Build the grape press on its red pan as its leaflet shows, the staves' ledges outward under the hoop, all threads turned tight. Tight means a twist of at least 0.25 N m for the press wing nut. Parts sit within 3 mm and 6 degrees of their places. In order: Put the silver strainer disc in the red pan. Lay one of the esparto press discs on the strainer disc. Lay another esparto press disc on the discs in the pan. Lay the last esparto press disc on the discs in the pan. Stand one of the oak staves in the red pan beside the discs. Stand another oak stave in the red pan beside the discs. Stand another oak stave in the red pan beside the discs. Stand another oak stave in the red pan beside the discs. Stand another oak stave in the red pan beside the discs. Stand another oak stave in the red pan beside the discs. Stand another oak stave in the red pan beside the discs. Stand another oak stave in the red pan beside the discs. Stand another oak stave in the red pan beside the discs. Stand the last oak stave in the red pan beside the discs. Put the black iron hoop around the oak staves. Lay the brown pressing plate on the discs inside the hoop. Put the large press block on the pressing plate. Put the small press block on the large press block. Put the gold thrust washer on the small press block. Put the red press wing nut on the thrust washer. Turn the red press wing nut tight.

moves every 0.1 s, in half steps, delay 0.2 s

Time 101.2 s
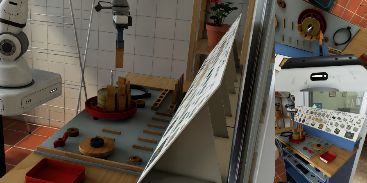C520 R482591612501600500491500600007e398493609

R493600500500506500500
R500600500
R502588499
R500566500
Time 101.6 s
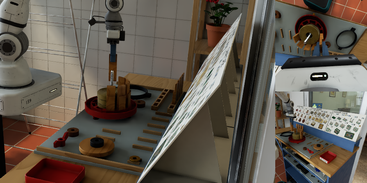C520 R479610612500600500498500600007e405494609

R498544501
R500526500
R500518500
R500510500
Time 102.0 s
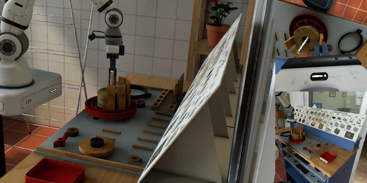C520 R479621612500600500498500600007e413497610

hold
hold
hold
hold
R499502498
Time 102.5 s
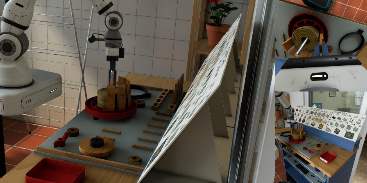C520 R479622612500600500498500600007e414497610

R499506498
R497510500
R498510501
R500510500
R500510500
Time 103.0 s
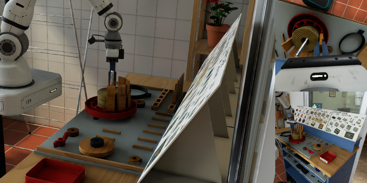C520 R479623612500600500498500600007e414497610

R500512500
R500510500
R500510500
R500510500
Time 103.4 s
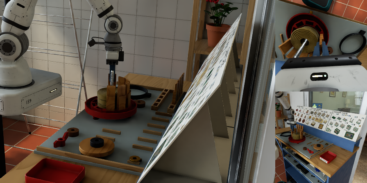C520 R479626612500600500498500600007e416498610

R500510500
R500510500
R500500500
hold
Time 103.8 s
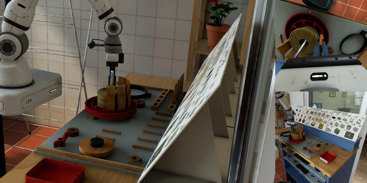C520 R479628612500600500498500600007e418499610

hold
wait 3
R500500500500500500515
hold
hold
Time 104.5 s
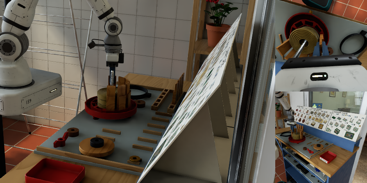C520 R479628612500600500498500600007e418499610

hold
hold
R500492500
R500480500
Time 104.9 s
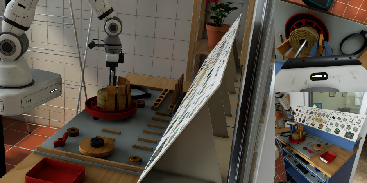C520 R479628612500600500498500600022e418499610

R500458500
R500438500
R510430503500494500500
R526436505500486500508
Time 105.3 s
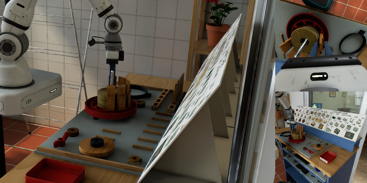C520 R479622612501600500498500600022e412496610

R556452511498470501500
R582472516498456501500
R606490521500446500500
R620500523500438500500
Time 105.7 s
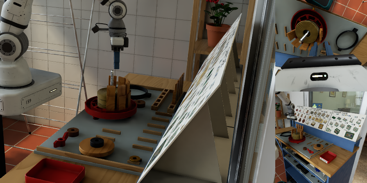C520 R485610613501600500487500599029e410496610

R625504523500434500500
R625506523500434500500
R625506523500434500500
R625506523499434498500
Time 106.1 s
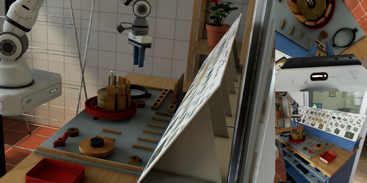C520 R512609618500600500442500581030e433507613

R620514523499438498500
R608526521500442497500
R585540516500456497500
R557552512500470497500
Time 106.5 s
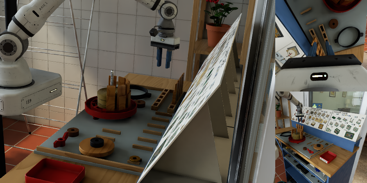C520 R537612623499600500412499547030e453523615

R529550506499484498500
R511538502
R503520500
hold
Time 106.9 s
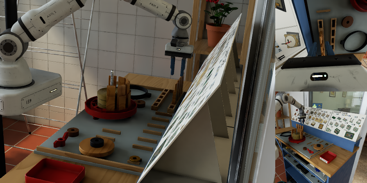C520 R548622625500600500404500528030e461533617

hold
hold
hold
R499510498
R498524497
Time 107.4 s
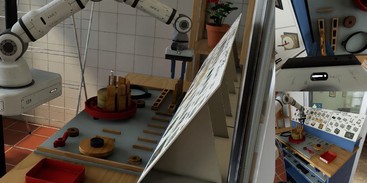C520 R548623625500600500404500529030e461533617

R500542497
R500552497
R500548500
R500532500
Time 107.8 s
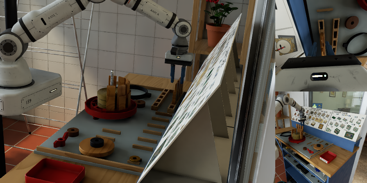C520 R548631624500600500404500529030e463536617

R498514501
hold
hold
R500500500500500500470
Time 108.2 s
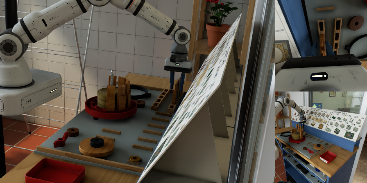C520 R548635624500600500404500529030e464537617

hold
hold
hold
hold
hold
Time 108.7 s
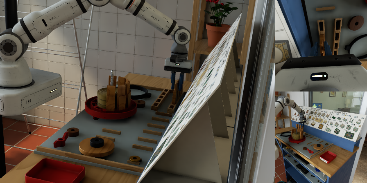C520 R548635624500600500404500529011e464537617

hold
hold
R500488500
R500476500
R500454500
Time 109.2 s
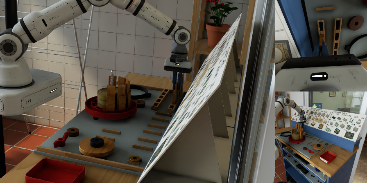C520 R548635624500600500404500529007e463537617

R496436498500502500500
R479422496500506500500
R456420491500510500500
R426426485500516500500
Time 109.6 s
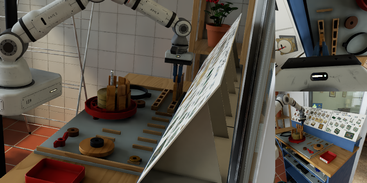C520 R546623624500600500405500531007e459531616

R404434479501522502500
R390442477501524502500
R388446477501526502500
R386448478501526502500
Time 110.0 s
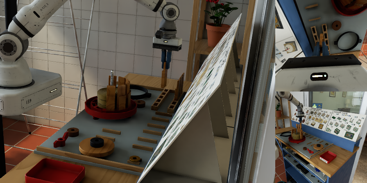C520 R528609620501600500410500544007e442514613

R388450477500526503500
R385450477500526503500
R385450477498526501500
R385452477500526500500
